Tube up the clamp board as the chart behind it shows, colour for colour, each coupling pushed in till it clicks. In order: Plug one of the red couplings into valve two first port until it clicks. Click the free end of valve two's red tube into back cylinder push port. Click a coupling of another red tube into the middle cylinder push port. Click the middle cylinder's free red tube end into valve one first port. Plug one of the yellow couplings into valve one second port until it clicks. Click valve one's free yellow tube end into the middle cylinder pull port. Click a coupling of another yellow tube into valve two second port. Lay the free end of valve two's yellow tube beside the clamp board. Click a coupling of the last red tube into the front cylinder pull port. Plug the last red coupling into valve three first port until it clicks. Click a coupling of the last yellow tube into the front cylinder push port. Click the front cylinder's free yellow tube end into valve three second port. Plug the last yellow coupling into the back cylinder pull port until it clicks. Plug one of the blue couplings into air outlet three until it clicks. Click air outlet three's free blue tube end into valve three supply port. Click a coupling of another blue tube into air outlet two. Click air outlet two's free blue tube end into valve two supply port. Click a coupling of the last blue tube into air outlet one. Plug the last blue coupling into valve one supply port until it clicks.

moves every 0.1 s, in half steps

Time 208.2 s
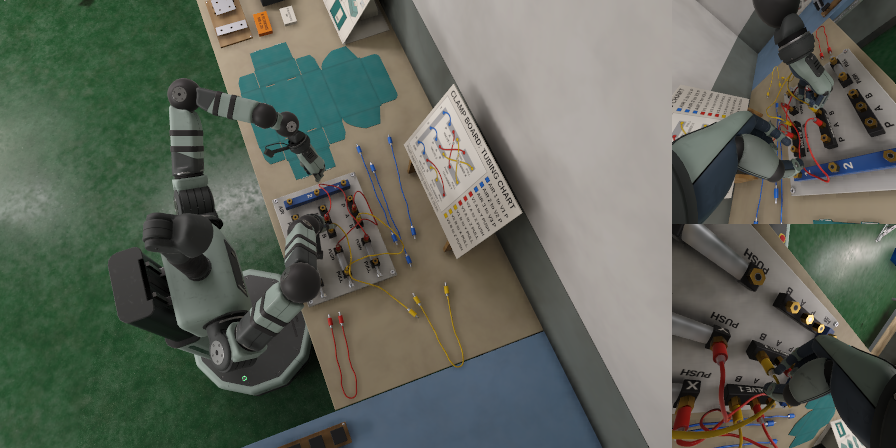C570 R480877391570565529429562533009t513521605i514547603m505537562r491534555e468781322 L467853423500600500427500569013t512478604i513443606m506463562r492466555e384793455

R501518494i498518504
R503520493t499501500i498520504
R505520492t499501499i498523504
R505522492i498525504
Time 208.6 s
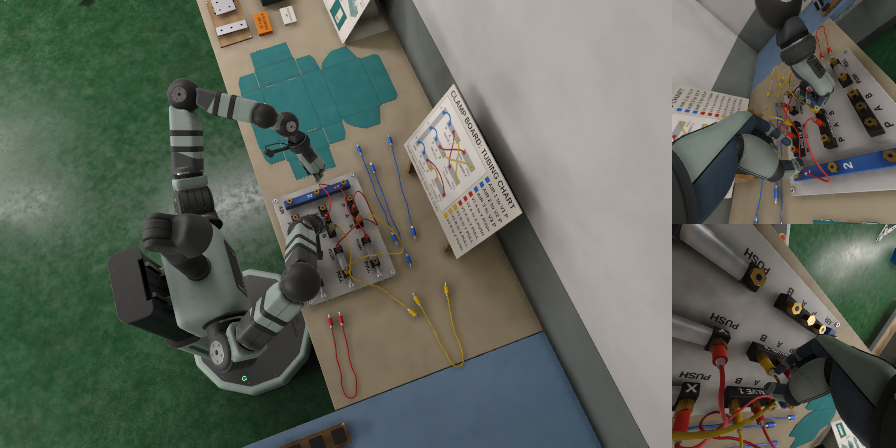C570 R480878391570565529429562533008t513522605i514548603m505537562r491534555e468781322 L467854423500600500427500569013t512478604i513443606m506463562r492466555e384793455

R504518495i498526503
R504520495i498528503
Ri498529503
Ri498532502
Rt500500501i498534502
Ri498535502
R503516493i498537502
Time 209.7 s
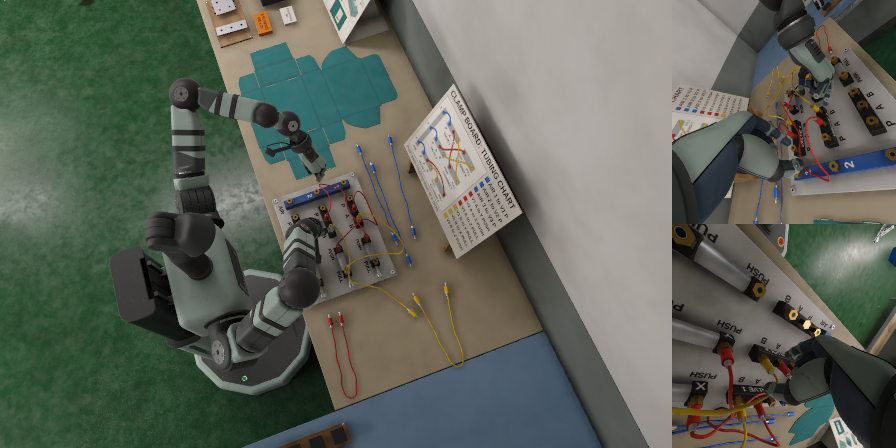C570 R480872386570566528429561535026t512522605i512584605m505537562r491534555e467776315 L467854424499600500427500569013t512478604i513443606m506463562r492466555e384793455

R542444432508526512500i501474501e519482409
R575468425511540517500i501479500e531502405
R584486428515548519500e533514412
R578492437517554522500e530522421
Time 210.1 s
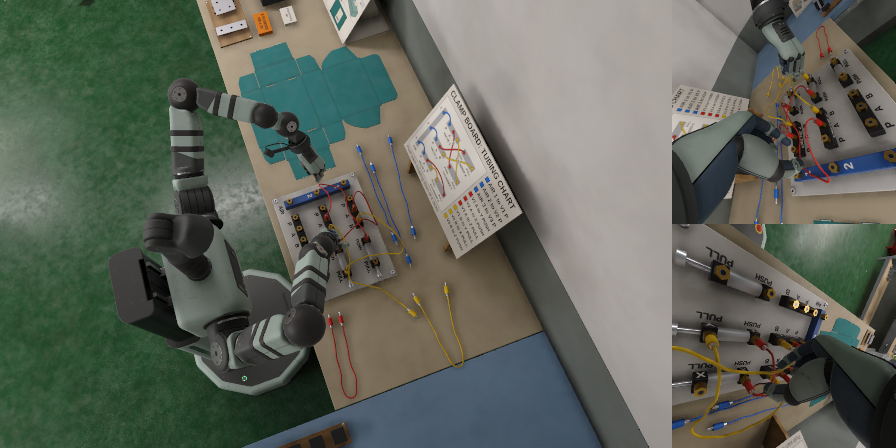C570 R493864370568572516435549559014t512521605i513559606m505537562r491534555e472775294 L467853423500600500427500569013t512478604i513443606m506463562r492466555e384792455

R567494445518556524500
R558496450518558524500
R553496453517556522500
R553496456517556522500
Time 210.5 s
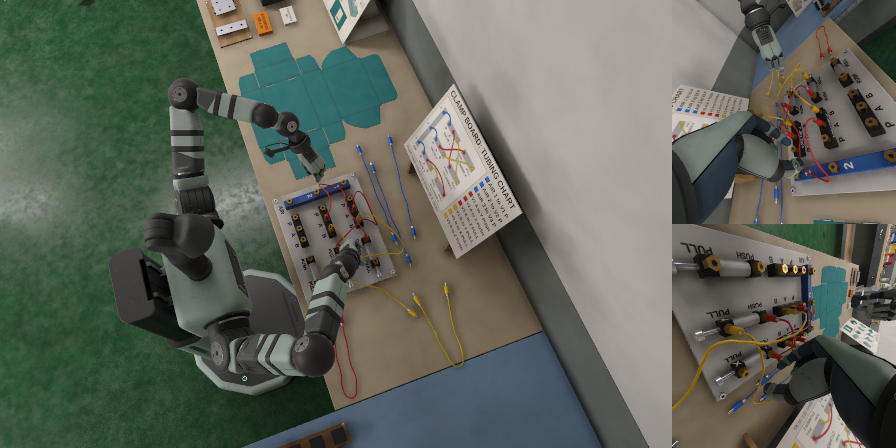C570 R504864360558581501456531584014t512521605i513558606m505537562r491534555e476780281 L467853423500600500427500569013t512478604i513443606m506463562r492466555e383793455

R552498459517556522500
R550498460517556522500
R551498457518556524500
R553498456518556524500e510530460
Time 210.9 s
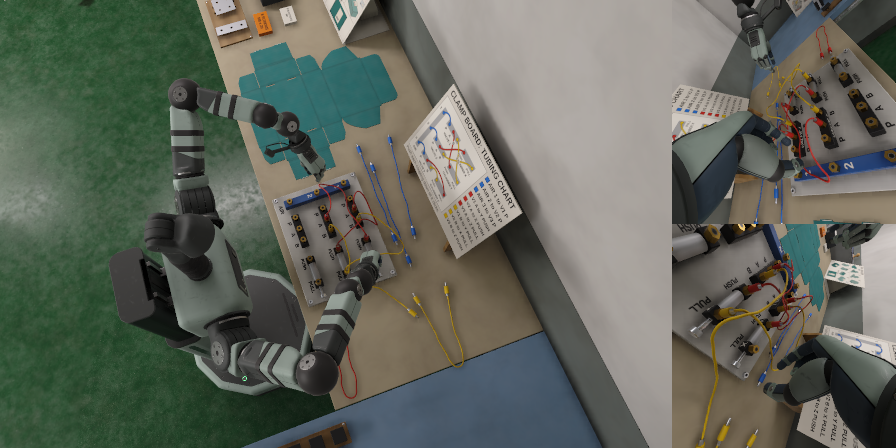C570 R517864349538592490497512599014t512521605i513558606m505537562r491534555e478784272 L467854423500600500427500569013t512478604i513443606m506463562r492466555e383793455

R555502452518554524500
R558506450517554522500
R562520445517556522500
R565538443517554522500
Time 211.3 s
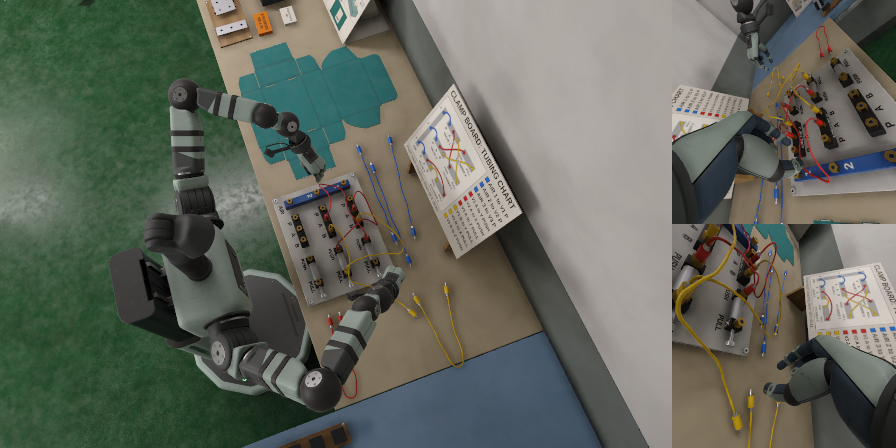C570 R529866338517598492538501593014t512521605i513558606m505537562r491534555e479791264 L467853423500600500427500569013t512478604i513443606m506463562r492466555e383793455

R563560447516548521500
R557578451514540517500
R543578460509530511500
R531570470507520507500
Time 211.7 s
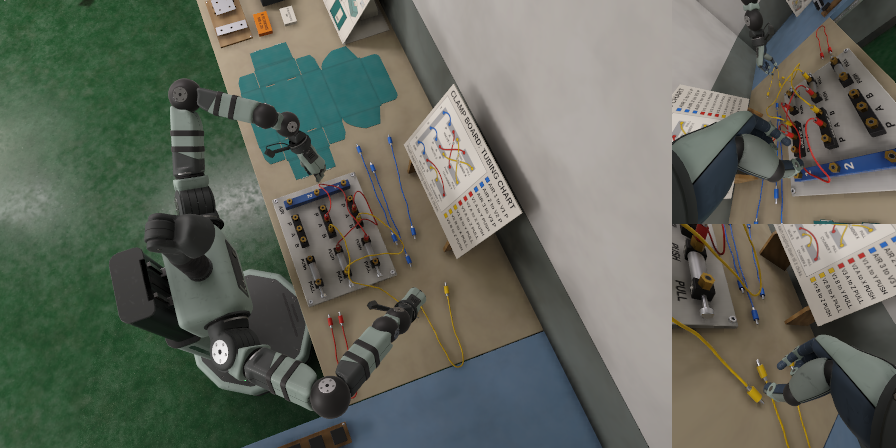C570 R541882328502600499564500577014t512521605i513558606m505537562r491534555e484802261 L467854423500600500427500569013t512478604i513443606m506463562r492466555e383793455

R515554483502510503500
R506540494
R500520500
R497506499502500499500
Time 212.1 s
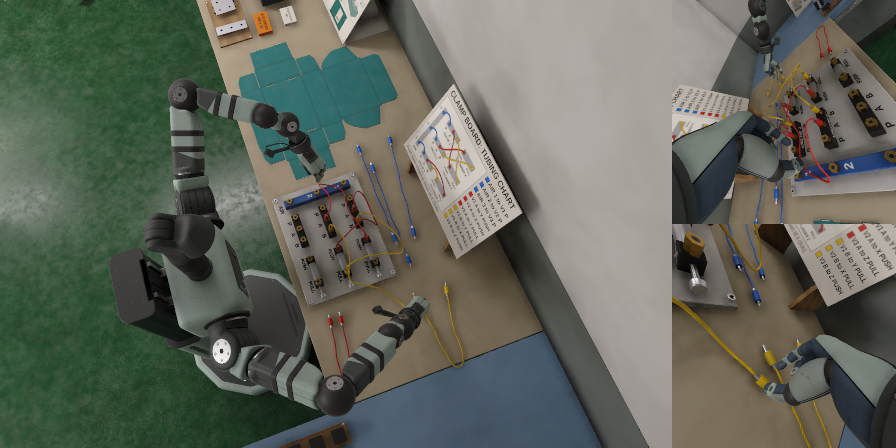C570 R544891326500600499567500574014t512521605i513558606m505537562r491534555e486807262 L467854423500600500427500569013t512478604i513443606m506463562r492466555e383793455

R497498499
hold
hold
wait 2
R498498501
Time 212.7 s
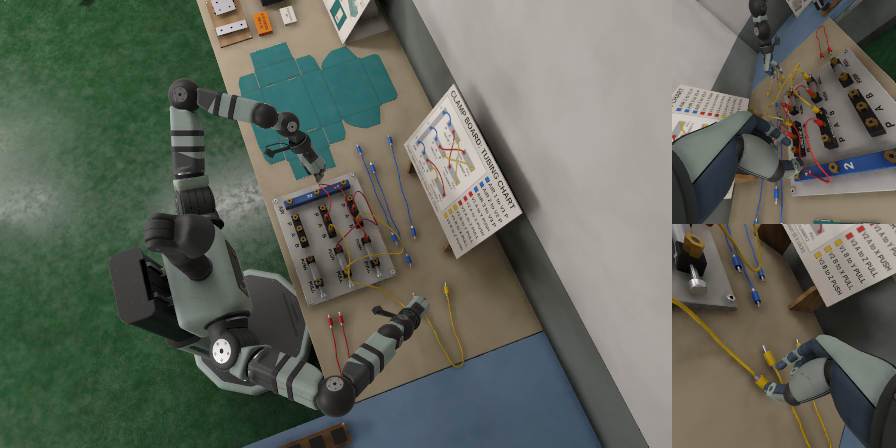C570 R544891326500600500567500574014t512521605i513558606m505537562r491534555e486807262 L467854423500600500427500569013t512478604i513443606m506463562r492466555e383793455

hold
hold
hold
R502518492500496500500
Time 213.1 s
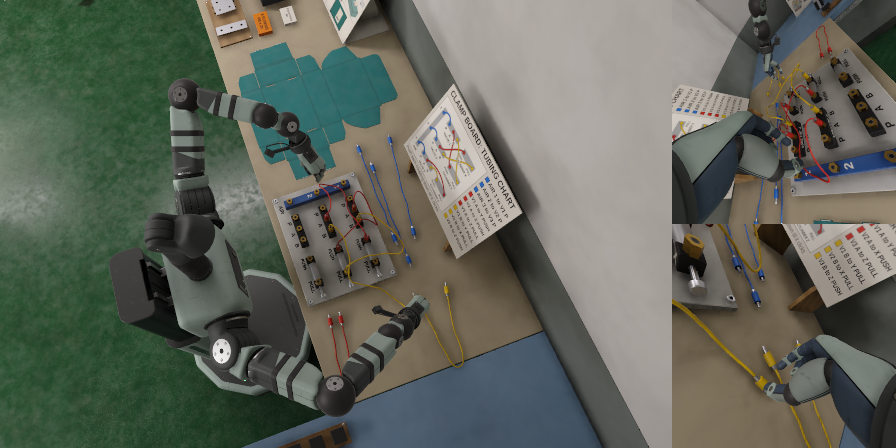C570 R544891326500600500567499574014t512521605i513558606m505537562r491534555e486807262 L467854423500600500427500569013t512478604i513443606m506463562r492466555e383793455

R503534486498494501500e509528499
R501538487e508530497
R499530496500498500500e508520505
R497516499e505508508
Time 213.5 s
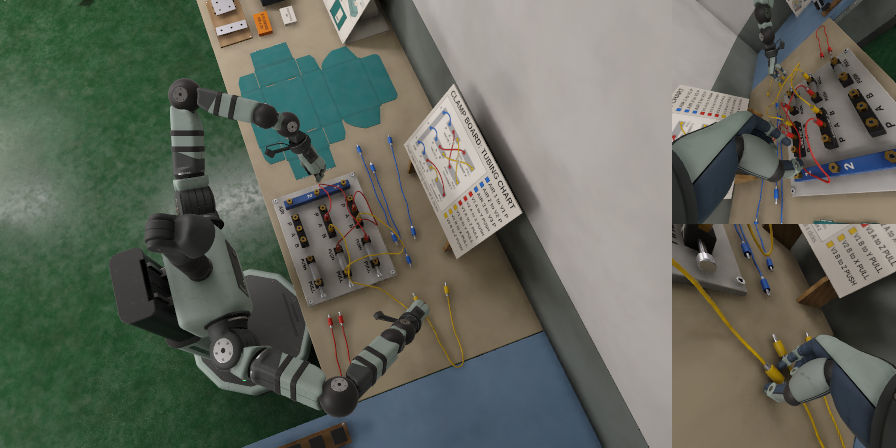C570 R544899324500600500565500576013t512521605i513557606m505537562r491534555e488812262 L467853423500600500427500569013t512478604i513443606m506463562r492466555e383793455

hold
hold
Ri500499499
R497504499t500502500i500496500
Rt500505500i500494500
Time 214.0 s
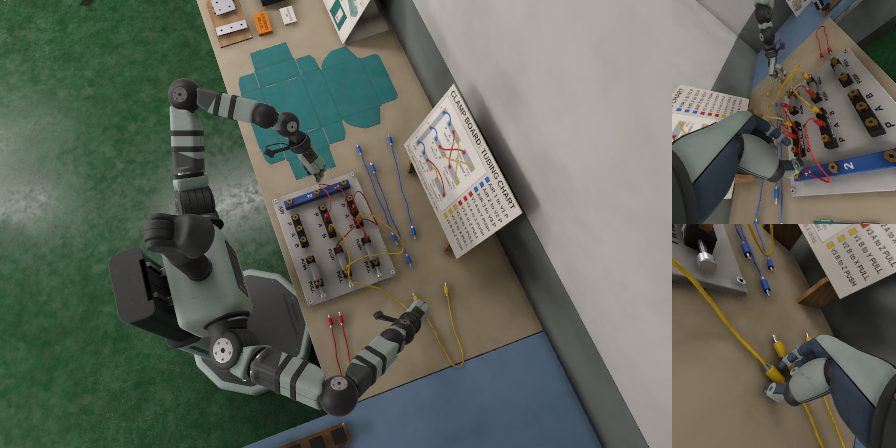C570 R544899324500600500565500576013t512521605i513556606m505537562r491534555e488812262 L467853423500600500427500569013t512478604i513443606m506463562r492466555e383793455

R497506499t500506500
R496508498t501506500i501493500
Rt500506500i501492500
Rt500506499i501492499
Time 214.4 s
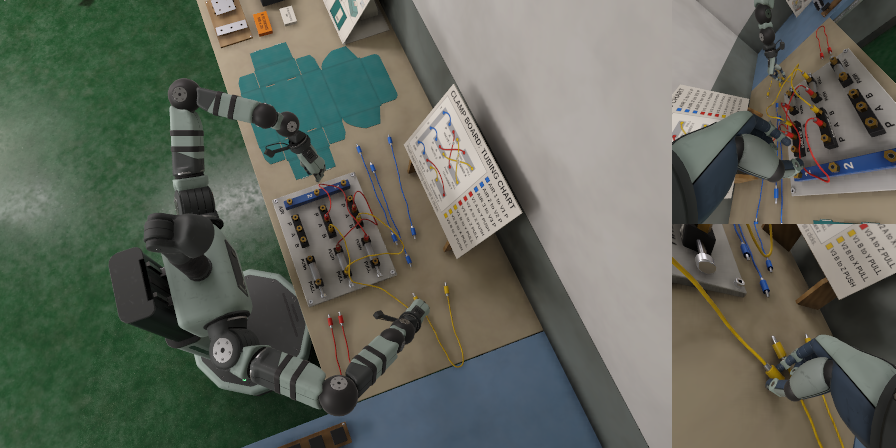C570 R545898325501600500565499576004t513528605i513552607m505537562r491534555e488812262 L467854423500600500427500569013t512478604i513443606m506463562r492466555e384793455

Rt500506500i501490499
Rt500504499i501491498
Rt501509497i502486496m500500499r500500498
Rt501513495i503482493m500500497
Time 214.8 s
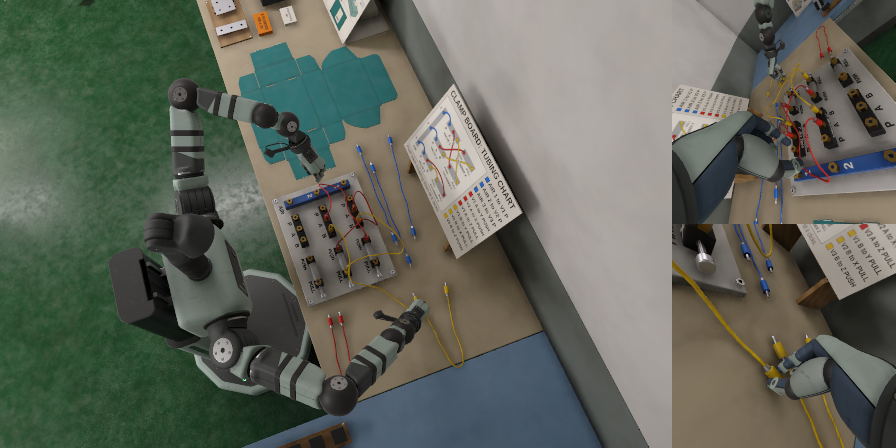C570 R544899325501600500565500576002t512528605i513549607m505537562r491534555e488812262 L467854423500600500427500569013t512478604i513443606m506463562r492466555e384793455

Rt502514495i503484494r500500497
Ri503486494m501500497
Rm501500497r500500498
Rt502515495r500500498
